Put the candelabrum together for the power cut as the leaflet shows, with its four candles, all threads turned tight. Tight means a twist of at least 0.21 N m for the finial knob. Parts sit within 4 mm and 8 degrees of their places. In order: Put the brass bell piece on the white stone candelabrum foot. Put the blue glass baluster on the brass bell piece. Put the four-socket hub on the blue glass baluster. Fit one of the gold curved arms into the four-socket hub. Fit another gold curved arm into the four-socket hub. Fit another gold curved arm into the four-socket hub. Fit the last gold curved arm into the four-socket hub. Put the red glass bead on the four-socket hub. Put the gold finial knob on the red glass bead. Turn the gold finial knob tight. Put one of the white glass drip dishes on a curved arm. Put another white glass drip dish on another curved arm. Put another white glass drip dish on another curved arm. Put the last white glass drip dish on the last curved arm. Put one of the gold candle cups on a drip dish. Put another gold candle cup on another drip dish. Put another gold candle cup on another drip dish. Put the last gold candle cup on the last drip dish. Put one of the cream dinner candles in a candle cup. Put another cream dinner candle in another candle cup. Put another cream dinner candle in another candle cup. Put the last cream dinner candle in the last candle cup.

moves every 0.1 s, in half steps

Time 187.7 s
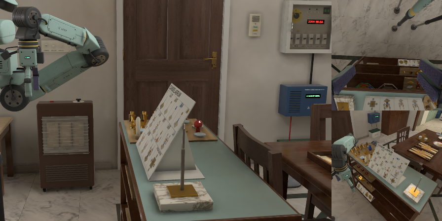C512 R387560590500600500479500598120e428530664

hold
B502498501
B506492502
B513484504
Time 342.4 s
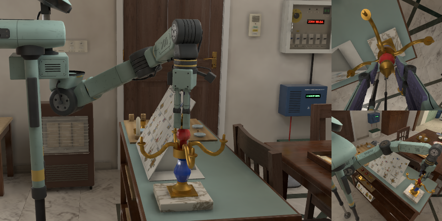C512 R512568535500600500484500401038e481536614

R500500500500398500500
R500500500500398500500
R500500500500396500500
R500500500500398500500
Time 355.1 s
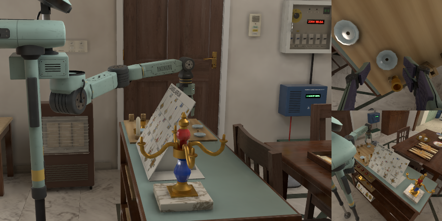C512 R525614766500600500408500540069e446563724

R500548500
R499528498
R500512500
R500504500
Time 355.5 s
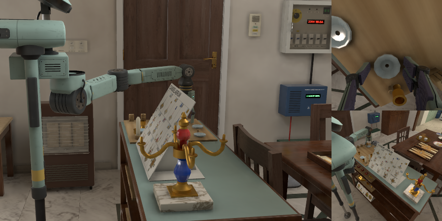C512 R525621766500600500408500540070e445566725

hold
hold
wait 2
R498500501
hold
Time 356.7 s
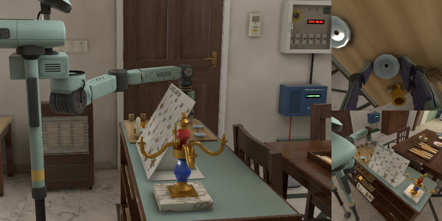C512 R525621766500600500408500540057e444567725

hold
hold
hold
hold
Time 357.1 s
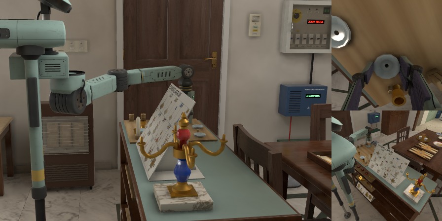C512 R525621766500600500408500540054e444567725

R499488498500500500490
R498468496
R489450481
R473438458
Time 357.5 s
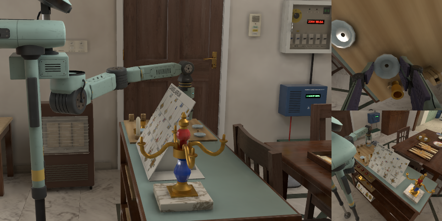C512 R524615764500600501408500540054e442563726

R458432436
R451430422
R447430414496498502500
R443430410
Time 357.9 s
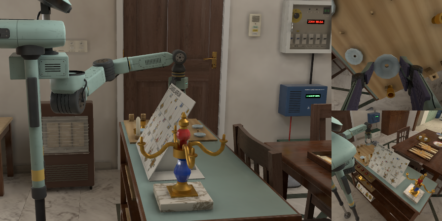C512 R514600748500600501408500539054e427555730

R443432410
R444438412
R445440409496498502500
R443440405
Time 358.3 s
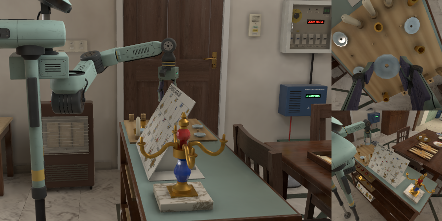C512 R502586728501600501408500538054e414547730

R443444405
R443446401
R447448397496498502500
R453450394e478460482
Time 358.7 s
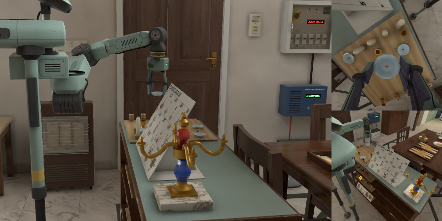C512 R489574707501600500407500538054e405540727

R461454392e496470487
R468456389498498501500e516484492
R478462386e531480490
R488470379e551478486
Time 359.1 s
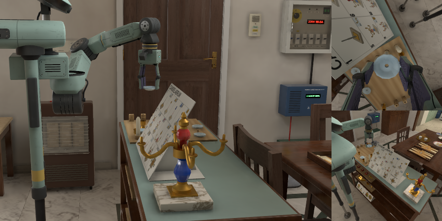C512 R482565683501600500407500536054e407533724

R500476376496500502500e570478484
R509484376496498500500e577474476
R516488377e592480471
R518488373e615496466
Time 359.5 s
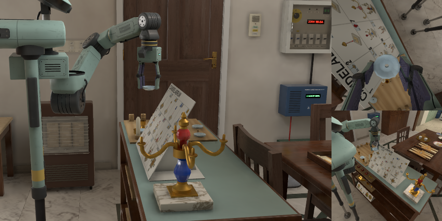C512 R483561656500600500407500535054e424528719

R517488376e624506458
R515488375497498499500e615496444
R513486376e607494432
R509486378e609502422
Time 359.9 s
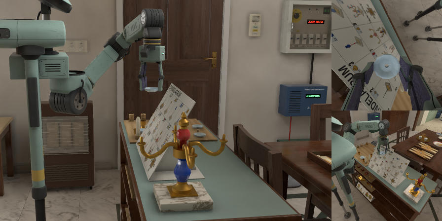C512 R487558629500600499406501535054e449527707

R512490374e603502410
R515494375497498499500e591502403
R521500379e579504402
R530510379e577514394
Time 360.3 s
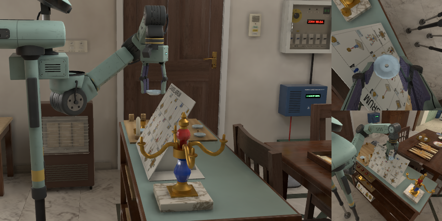C512 R490557602500600499406501534054e470527685

R537522384e562514399
R544530390
R550536393
R552544401
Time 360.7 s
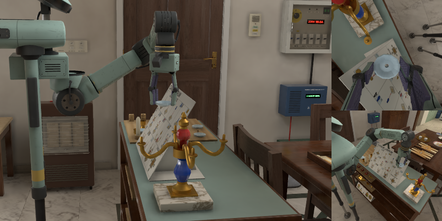C512 R498562581500600499406500534054e481529662

R546546420
R534540446
R521528470
R510514488
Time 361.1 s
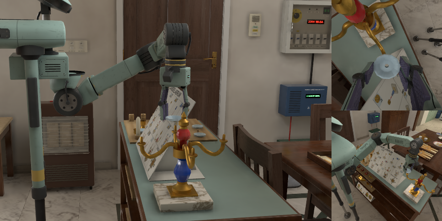C512 R506571565500600499406501534054e485533650

hold
R500500500500498500500
hold
R500500500500500500500
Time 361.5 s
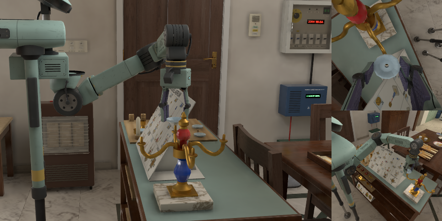C512 R507572564501600498406501533054e485533650

R501502502
R501506502
R501508502
R500510500
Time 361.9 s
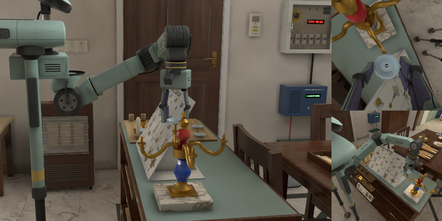C512 R507573565501600498406501533054e486534651

R500510500
R500510500
R500510500
R500510500
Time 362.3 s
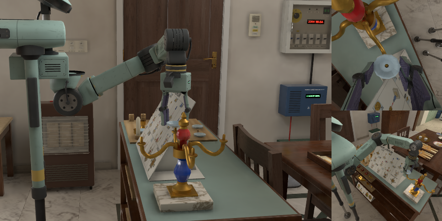C512 R507575565501600498406501533054e486535651

R500510500
R500510500
R500510500
R500510500
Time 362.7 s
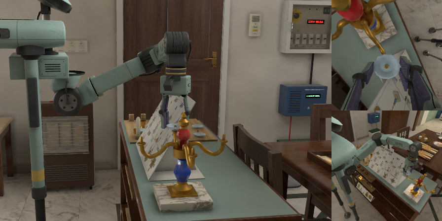C512 R507577565501600498406501533054e486536652

R500508500
hold
hold
R500500500500500500516
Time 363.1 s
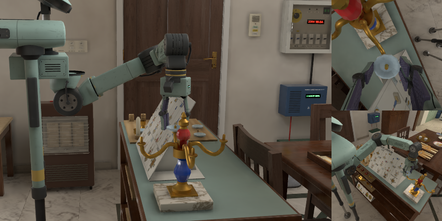C512 R507578565501600498406501533054e487536652

hold
hold
hold
hold
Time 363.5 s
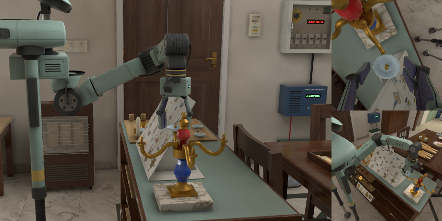C512 R507578565501600498406501533070e487536652

hold
R500496500
R500478500
R496458506
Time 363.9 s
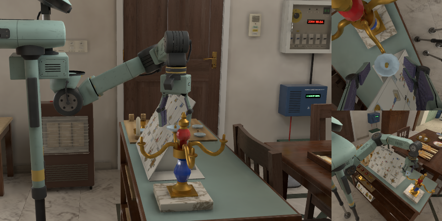C512 R507575565501600498406501533070e486535652

R483442524
R470434548
R463434569
R457438585501500502500
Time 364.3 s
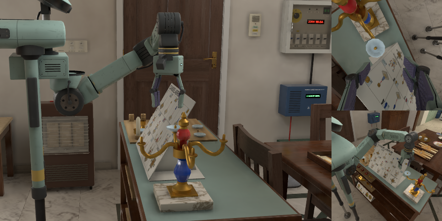C512 R500561577501600498406502533070e482529660

R459452598
R465466606
R469478615
R474490620
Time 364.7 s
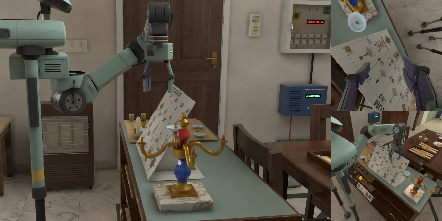C512 R492554600501600497406502533070e474528680

R478498620
R483502620
R483504620e444528590
R482506618504500503500e426514585
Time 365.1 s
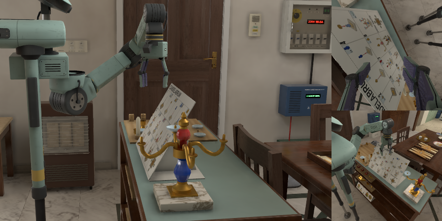C512 R488555626501600498406502533070e463534700

R483504620e404502582
R483502620e400504573
R482502618e395504562
R484506619e386498553
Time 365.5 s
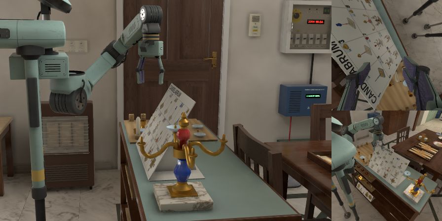C512 R484555651500600498406501533070e442536717

R487508620e380492541
R490508621e395500531
R497512617e413506522
R508518616e424500513
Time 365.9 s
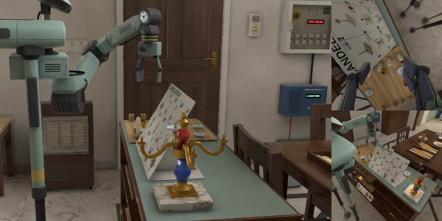C512 R483558678500600498406501533070e419536725

R522526614e448502507
R537532609e480516510
R552540597e499506503
R563546589e513500498
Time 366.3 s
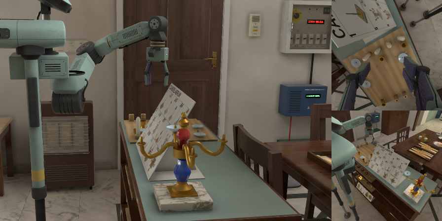C512 R492565700499600498406500533070e412538726

R572550580504500498500
R581556574
R582560569
R581560565
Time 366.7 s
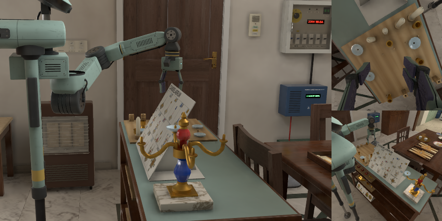C512 R508577716499600499406500533070e422543727

R582564563
R582564563504500498500
R583568562
R580568559
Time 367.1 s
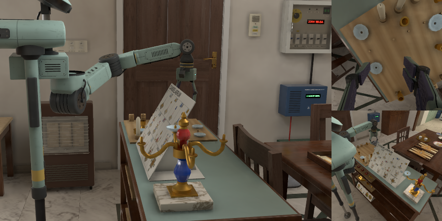C512 R526591730499600499406499533070e437550725

R577570558
R572568552
R553556536
R536544523
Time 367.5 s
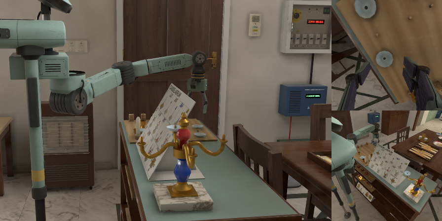C512 R538604740499600499406499533070e451557720

R519524511
R508510503
hold
hold
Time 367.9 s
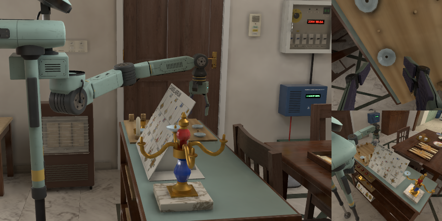C512 R540606741500600500406500533070e453559719

R502522499
R502544499
R500558500
R500562500
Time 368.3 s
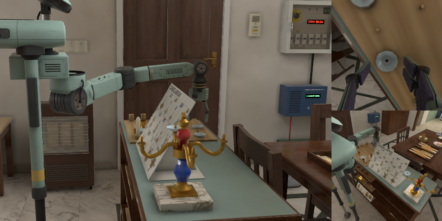C512 R540616741500600500406500533070e453563720

R500548500
R500530500
R500512500
hold
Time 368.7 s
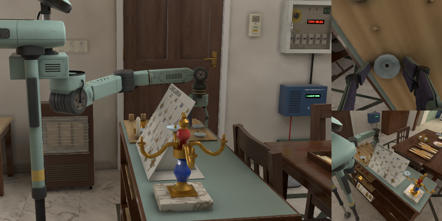C512 R540621741500600500406500533070e452567721

hold
R500500500500500500476
hold
hold
hold
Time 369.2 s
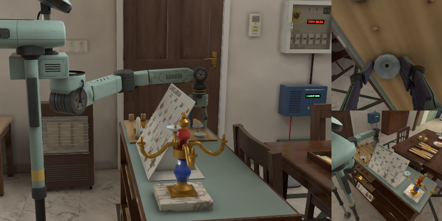C512 R540621741500600500406500533055e452567721

hold
hold
hold
hold
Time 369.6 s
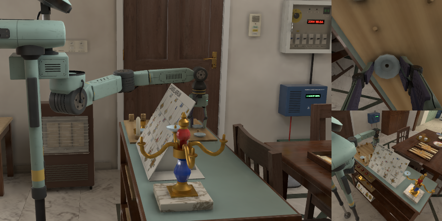C512 R540621741500600500406500533054e452567721

R500496500
R497480499
R493460495
R474444479500498500500
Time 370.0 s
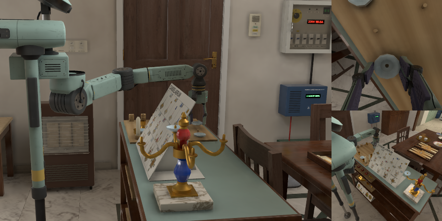C512 R539616740500600500406500533054e451564721

R453434463500496500500
R436428451500494500500
R430428443498492501500
R426428440496490502500
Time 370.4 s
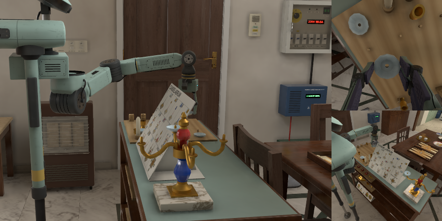C512 R525600729501600501404501528054e437556727

R424430439496490502500
R424432439497490504500
R425434437499488503500
R423434433498486501500
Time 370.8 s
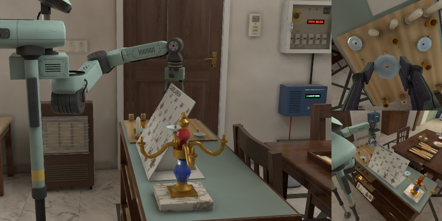C512 R508585715501600501402501520054e423548728

R422436431496486502500
R423436428496484502500
R428440426498484501500
R433444417499484503500
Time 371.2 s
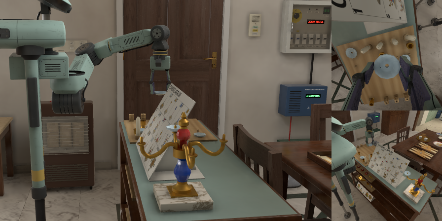C512 R492572699501600501400501508054e411539727

R438448410497482504500
R452454401496482502500e501478488
R468460393498482501500e526482490
R487472386498482501500e554482487
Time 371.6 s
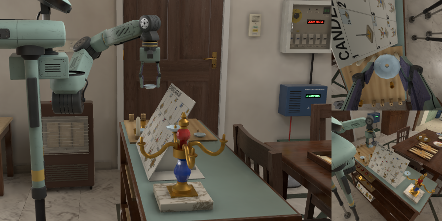C512 R483563677501600501400501495054e410533724

R500480382496482502500e560470477
R508486378496482502500e575472470
R511490377497482499500e592484471
R512494378497482499500e601494466
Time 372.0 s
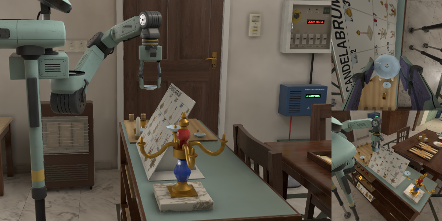C512 R484560651501600500402501481054e426527718

R508496380497482499500e614506460
R505498378499482498500e618510449
R502500377499484498500e610504438
R500502380497484499500e598502428
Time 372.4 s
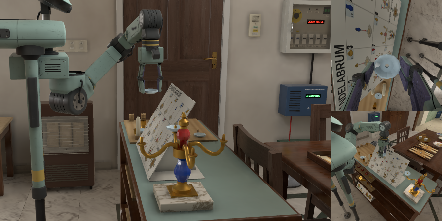C512 R485560625501600500405501468054e450527706

R498502377497482499500e598504417
R498502381497484499500e593510408
R495500380497486499500e579504402
R496504377497484499500e571504394
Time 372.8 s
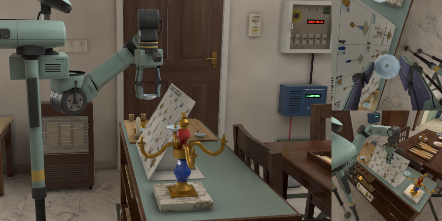C512 R485560602501600500409501458054e470528686

R497506379497486499500e564510389
R498510381497488499500e550510389
R497514379499488498500e533498389
R496514382499488498500e530508388
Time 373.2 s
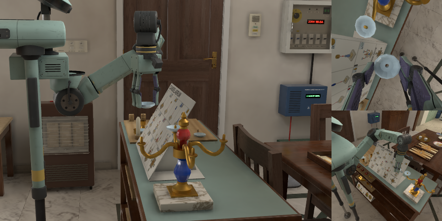C512 R483562572501600501415502448054e481528661

R496516382497488499500e526518385
R498520381497490499500e512512387
R499520383497492499500
R497520384
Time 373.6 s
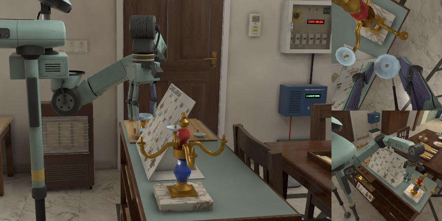C512 R482566546501600501418501442054e484531635

R498524394498498496500
R501526420
R500522445
R503514474
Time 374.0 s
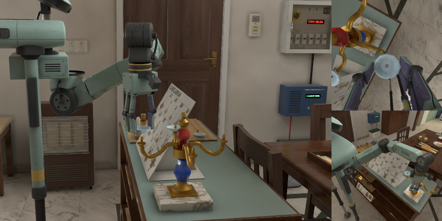C512 R482571530502600500419502442054e481533618

R503506492
R503500501498500501500
hold
R500500500
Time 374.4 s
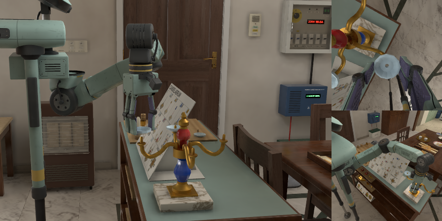C512 R482571530502600499419501442054e481534618

R500504500
R500508500
R502510499
R502510499
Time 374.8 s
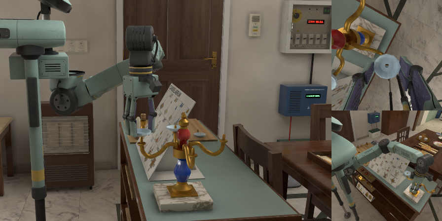C512 R482573530502600500419501442054e482534618

R500510500
R500510500
R500510500
R500510500
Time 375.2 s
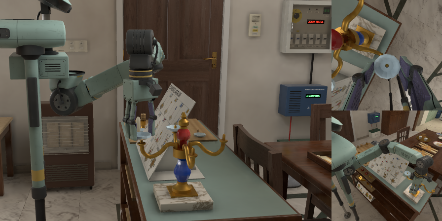C512 R482576530502600500419501442054e482535618

R500510500
R500510500
R500510500
R500508500
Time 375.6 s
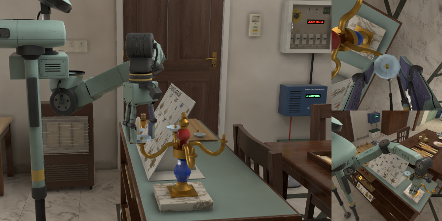C512 R482578530502600500419501442054e483536619

R500506500
R500502500
hold
hold
R500500500500500500516
